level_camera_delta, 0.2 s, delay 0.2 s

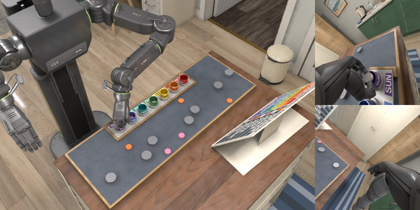R -411 795 532, 0 100 0, 67 0 -74, 81, tips 13 -10 103, 18 89 104, 3 90 105, -11 90 102, -24 88 86. L -185 1046 745, 0 100 0, 11 0 99, 12, tips 14 -22 91, 14 -56 92, 5 -37 56, -8 -34 50, -18 -34 45. Camera 1106, -2 78 63, 100 3 0

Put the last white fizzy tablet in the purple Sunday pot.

R500500500500500500500 L513491471500499500509t499507500i499493500m500500501r500501501l500500501
